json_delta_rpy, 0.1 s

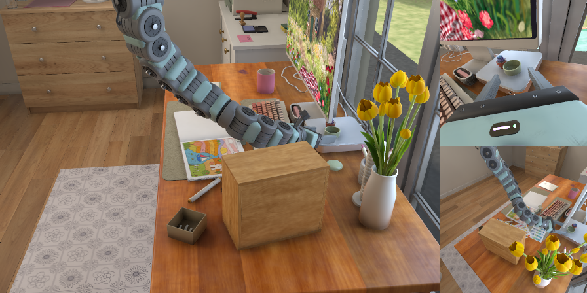R 574 359 65, 43 84 -34, 89 -46 0, 74. Base. Camera 750 -1022 838, -32 79 -52, 93 37 -1

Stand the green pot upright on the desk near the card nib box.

{"arm": {"position": {"x": 1.8, "y": 3.3, "z": -1.2}}}
